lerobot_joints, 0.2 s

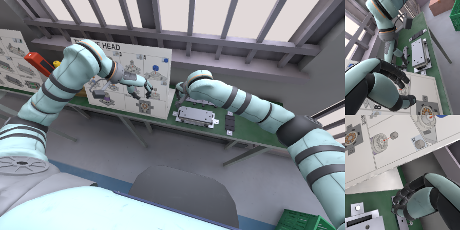R joints 67 21 -60 97 61 -85 68, 486 82 854, 1 0 -100, 78 63 1, 2, tips 13 31 105, 21 46 105, 6 46 105. L joints 28 59 -6 130 110 -97 21, 402 215 943, 0 -1 -100, -50 86 -1, 23, tips 13 -22 104, 20 -57 105, 6 -57 105. Torso joints 218. Base. Head 14 52. Camera 144 20 1323, 47 15 -87, 24 -97 -4
{"right_j1.pos": 66.5, "right_j2.pos": 21.3, "right_j3.pos": -59.8, "right_j4.pos": 97.1, "right_j5.pos": 60.8, "right_j6.pos": -85.5, "right_j7.pos": 67.6, "right_grip.pos": 3, "right_thumb_x.pos": 13.0, "right_thumb_y.pos": 31.0, "right_thumb_z.pos": 104.6, "right_index_x.pos": 20.5, "right_index_y.pos": 45.9, "right_index_z.pos": 105.4, "right_middle_x.pos": 5.6, "right_middle_y.pos": 46.4, "right_middle_z.pos": 105.3, "left_j1.pos": 27.7, "left_j2.pos": 58.9, "left_j3.pos": -6.1, "left_j4.pos": 129.8, "left_j5.pos": 109.8, "left_j6.pos": -97.2, "left_j7.pos": 21.3, "left_grip.pos": 28, "left_thumb_x.pos": 12.6, "left_thumb_y.pos": -21.6, "left_thumb_z.pos": 104.3, "left_index_x.pos": 20.1, "left_index_y.pos": -56.8, "left_index_z.pos": 105.0, "left_middle_x.pos": 5.5, "left_middle_y.pos": -56.6, "left_middle_z.pos": 105.4, "t1.pos": 218.3, "forward.pos": 0.0, "left.pos": 0.0, "turn_left.pos": 0.0, "pan.pos": 14.0, "tilt.pos": 52.0}

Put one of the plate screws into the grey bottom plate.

{"right_j1.pos": 63.3, "right_j2.pos": 24.0, "right_j3.pos": -61.0, "right_j4.pos": 105.8, "right_j5.pos": 60.4, "right_j6.pos": -89.7, "right_j7.pos": 72.6, "right_grip.pos": 0, "right_thumb_x.pos": 13.1, "right_thumb_y.pos": 33.6, "right_thumb_z.pos": 103.9, "right_index_x.pos": 20.2, "right_index_y.pos": 44.8, "right_index_z.pos": 105.1, "right_middle_x.pos": 5.5, "right_middle_y.pos": 45.2, "right_middle_z.pos": 104.7, "left_j1.pos": 27.6, "left_j2.pos": 58.9, "left_j3.pos": -6.1, "left_j4.pos": 129.7, "left_j5.pos": 109.8, "left_j6.pos": -97.3, "left_j7.pos": 21.2, "left_grip.pos": 28, "left_thumb_x.pos": 12.6, "left_thumb_y.pos": -21.6, "left_thumb_z.pos": 104.2, "left_index_x.pos": 20.1, "left_index_y.pos": -56.9, "left_index_z.pos": 105.0, "left_middle_x.pos": 5.5, "left_middle_y.pos": -57.4, "left_middle_z.pos": 105.5, "t1.pos": 218.3, "forward.pos": 0.0, "left.pos": 0.0, "turn_left.pos": 0.0, "pan.pos": 14.0, "tilt.pos": 52.0}
